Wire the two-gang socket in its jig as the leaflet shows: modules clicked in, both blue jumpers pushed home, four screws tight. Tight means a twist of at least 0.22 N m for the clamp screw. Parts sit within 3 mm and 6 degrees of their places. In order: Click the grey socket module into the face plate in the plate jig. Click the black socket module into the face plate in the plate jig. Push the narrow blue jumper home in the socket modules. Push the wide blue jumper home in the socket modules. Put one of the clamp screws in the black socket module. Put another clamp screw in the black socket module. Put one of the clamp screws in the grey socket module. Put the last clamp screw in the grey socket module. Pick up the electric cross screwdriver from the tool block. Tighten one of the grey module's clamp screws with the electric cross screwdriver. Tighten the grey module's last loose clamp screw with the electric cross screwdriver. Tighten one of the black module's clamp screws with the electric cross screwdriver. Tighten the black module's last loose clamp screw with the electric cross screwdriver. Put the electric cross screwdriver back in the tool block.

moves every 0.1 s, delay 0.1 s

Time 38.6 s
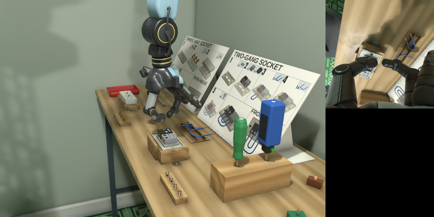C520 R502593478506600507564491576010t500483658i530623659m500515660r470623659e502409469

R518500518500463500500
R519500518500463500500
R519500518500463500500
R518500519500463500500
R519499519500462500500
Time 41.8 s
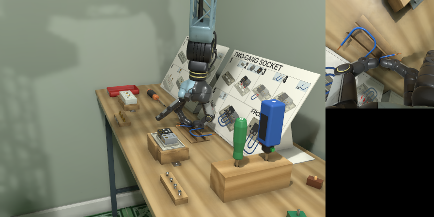C520 R524611501493600503410492544000t500487657i530622659m500510660r470622660e518436454

Rt500503501
Rt500500499m500498499
Rt500502498i500500499m500494496r500501499
Rt500504497i500496503m500491494r500496503
Rt500505497i500493506r500492506
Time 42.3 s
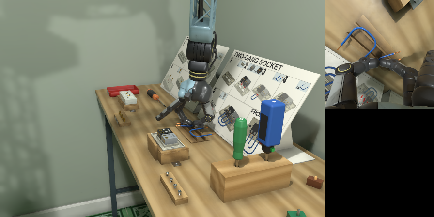C520 R524611501493600503410492544000t500488657i530621660m500508660r470622660e517436454

Rt500503499i500495504m500494497r500493506
R499500500t500502499i500499501m500496498r500499501
R500498500i500501499r500504497
R500491500i500502498
R500484500
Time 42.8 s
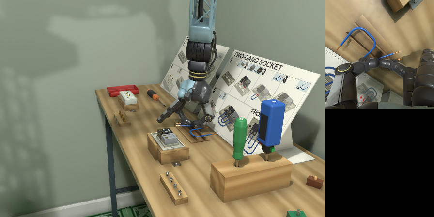C520 R524611501493600503410492543000t500488657i530613666m500508660r470614666e518435454

R500476500i500501499r500500499
R500473499r500499500
R501481500i500502498
R500493500
Ri500503498r500504497
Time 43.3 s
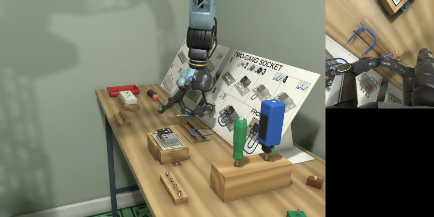C520 R524601501493600503410492544000t500488657i530609669m500508660r470608670e518426454

hold
hold
R492496493500505500500
R485494485500512500500
R480494480500522500500
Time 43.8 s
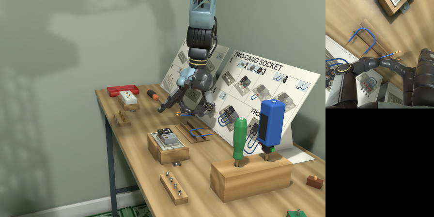C520 R523600500493600503411492546000t500488657i530611668m500508660r470607671e517425454

R480497479500531500500
R481498480500535500500i500501499r500505496
R481499481499537500500i500502498r500506496
R481498481499537500500i500503498r500507495
R480498480500537501500i500505496r500507495
